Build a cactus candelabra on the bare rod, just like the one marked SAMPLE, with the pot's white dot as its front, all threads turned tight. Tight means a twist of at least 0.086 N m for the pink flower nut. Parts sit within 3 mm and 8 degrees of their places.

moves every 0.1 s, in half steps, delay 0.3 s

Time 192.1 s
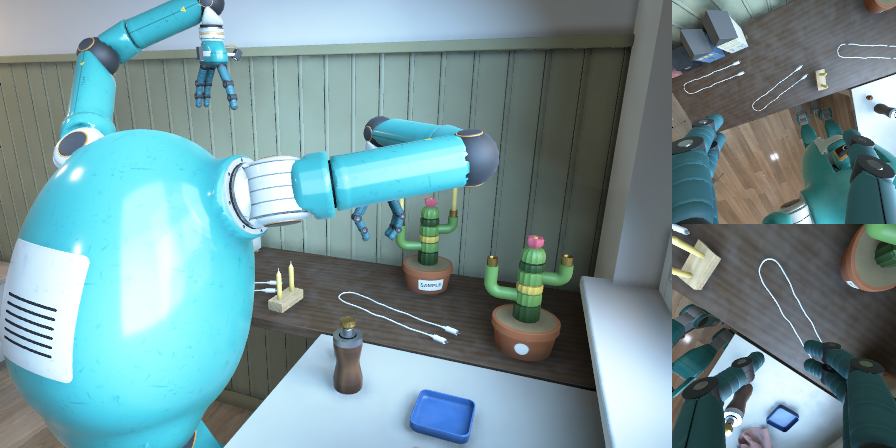C518 R522593518501600500595499530041t500471645i512529646m488529646e556538452 L425519562500600501571500429126t500575645i512426647m488426647e357492553

R391532551502492501500t500506499i500494499m500495499
R394536548500492500500t500497502i500501501m500501501
R400532548500492500500t500498501m500502501
R415526539502492501500i500501501m500500501
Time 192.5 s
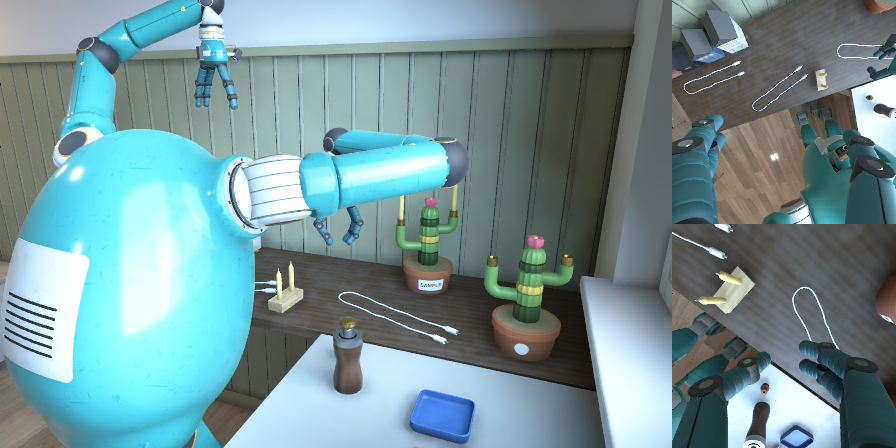C518 R499600529500600500593500536029t500478644i512524646m488524646e549544475 L425519562501600501571500429126t500575645i512426647m488426647e357492553

R430520531502494501500t500499500m500501500
R450516523i500499500m500498500
R468510515502498501500t500501500m500499500
R485504508
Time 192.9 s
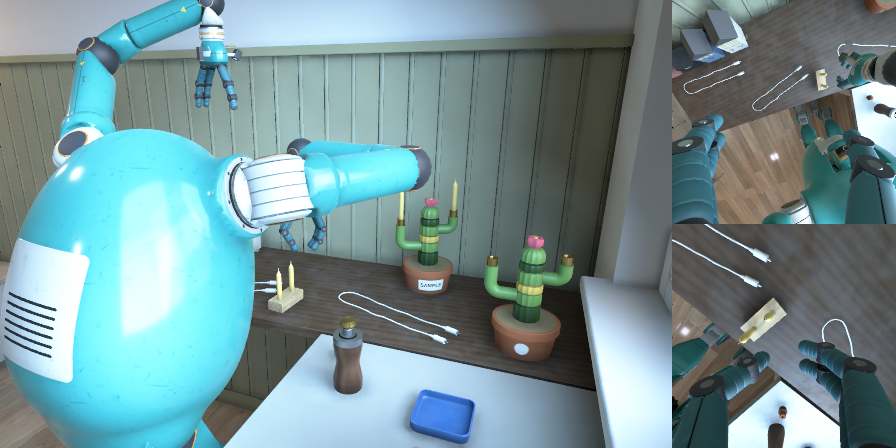C518 R477607539500600499591500541032t500476645i512524647m488525646e536550493 L424519562500600501571500429126t500575645i512426647m488426647e357492553

hold
hold
hold
hold
